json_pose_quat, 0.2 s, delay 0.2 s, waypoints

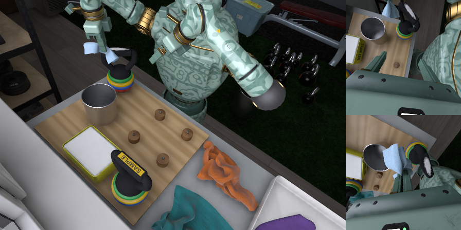R 451 -214 294, -11 9 -99, -87 -48 5, 3. L 386 -3 335, -7 -52 -85, -99 12 0, 87. Base. Camera 941 296 782, -59 -22 -77, -51 85 15
{"right": {"position": [0.451, -0.214, 0.294], "rotation": [0.009, -0.858, 0.509, 0.069], "gripper": 0.003}, "left": {"position": [0.386, -0.003, 0.335], "rotation": [0.207, 0.637, -0.720, 0.181], "gripper": 0.087}, "base": [0.000, 0.000, 0.000]}

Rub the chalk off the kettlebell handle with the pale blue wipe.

{"right": {"position": [0.391, -0.253, 0.272], "rotation": [-0.019, -0.906, 0.418, 0.056], "gripper": 0.006}, "left": {"position": [0.386, -0.004, 0.336], "rotation": [0.207, 0.637, -0.720, 0.180]}}
